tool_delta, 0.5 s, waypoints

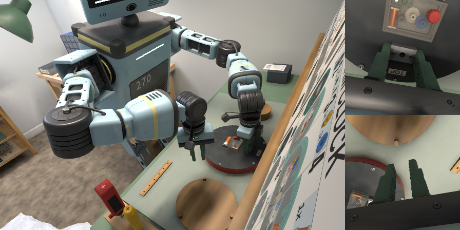R -5 522 485, 0 100 -1, -100 0 -1, 21. L 191 597 570, 1 100 -1, 60 0 80, 35. Base. Camera 651, -10 57 82, 98 18 0

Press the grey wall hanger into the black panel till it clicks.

R501498500499499501500 L500501502500500499490 B500500500
